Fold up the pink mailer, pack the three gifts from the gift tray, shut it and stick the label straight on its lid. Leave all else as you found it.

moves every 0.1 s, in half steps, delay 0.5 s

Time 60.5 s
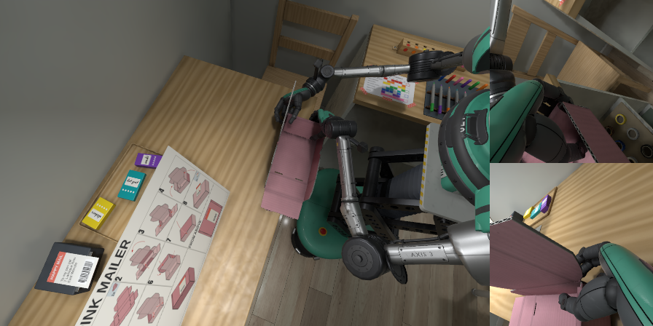C568 R543675361481521404409531526025t516534624i523579625m507568626r490541565l479540558e658644398 L570683354469595508455493411040t515480624i521425626m504426625r488425622l472423609e578642247

Rt500495500i500497501m500502501 L500504503
Rt500497500i500498500r500500501 L501506504502500499500m500505500r500506500l500505500
Rl500499501 L501508504t499500500m500505500r500506499l500505500
L498508504502500499500m500505500r500506500l500505500
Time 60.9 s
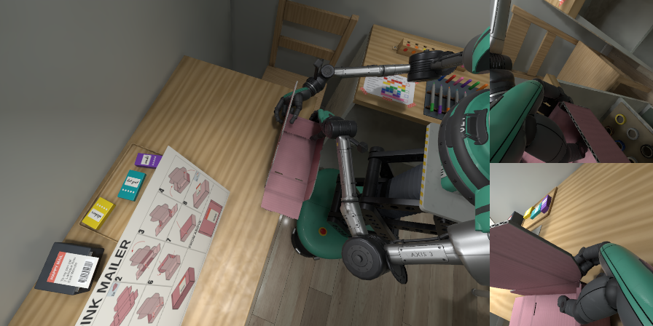C568 R543675361481521404409531526035t516526625i523579625m507572625r490541565l479540558e658644398 L570683354469595508455493411040t515480624i521425626m504426625r488425622l472423609e578642247

L499508506t499499500i500501500m500500499r500502500l500503500
L501508504502500499500t500491499i500505499m500500499
L501508504t500490498i500506499m500501499
L500506503503500500500t501492499i500504499l500501500
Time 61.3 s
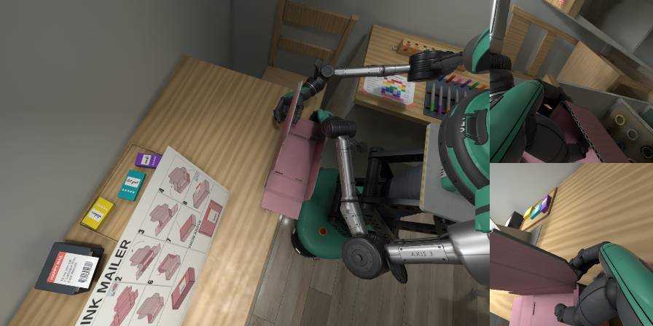C568 R543675361481521404409531526043t515518624i523576625m507575626r490540566l479540559e658644398 L570684354470595508455494411038t516481624i521426626m504431625r488432622l472429609e578643247

L501502504t501494500i500503500m500503500r500501500
L501500504502500499500t501494500i500503500m500503500l500502500
L501500504t501493499i500504500m500504500r500502500
L500500503502500499500t501491498i500506499m500505499r500503500l500503500
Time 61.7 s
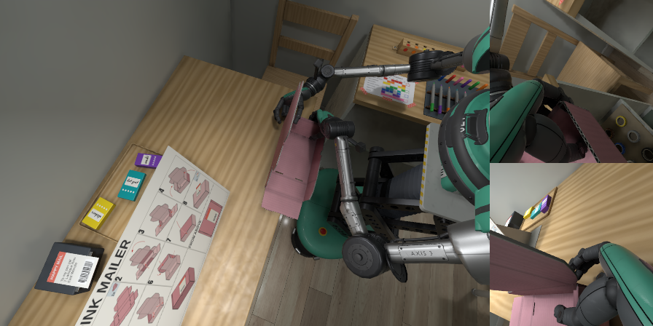C568 R543675361481521404409531525044t515517624i523576625m507576626r490540566l479539560e658644398 L570685355470595509455494411033t515479624i521429625m504432625r488435622l472433609e578643248

Lt501490498i499507499m500505499r500503500l500503500
Lt501489498m500505499r500503500
Lt501488497i500507499m500505499l500502500
Lt501487496i500508498m500506498r500502500l500502500
